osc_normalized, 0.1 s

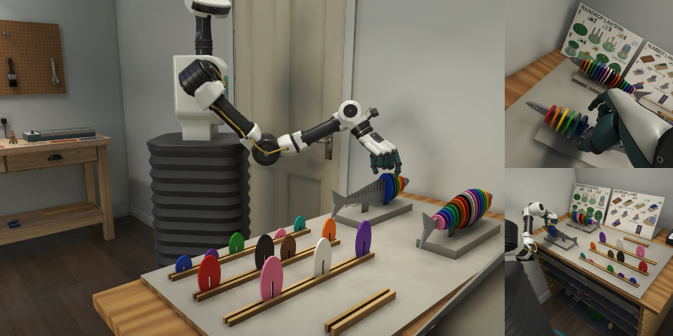R 626 -205 147, 16 15 -97, 71 -70 1, 39, tips 15 10 125, 15 83 125, 6 44 67, -10 41 58, -22 41 53. Base. Camera 351 -1474 439, -12 97 -22, 99 12 -1

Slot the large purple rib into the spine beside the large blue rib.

[-0.023, -0.075, 0.091, 0.001, -0.011, -0.077, 0.17, 0.000, 0.000, 0.000, 0.000, 0.000, 0.000, 0.000, 0.000, 0.016, 0.000, 0.000, 0.000, 0.001, -0.005, 0.014, 0.000, 0.000, 0.000]
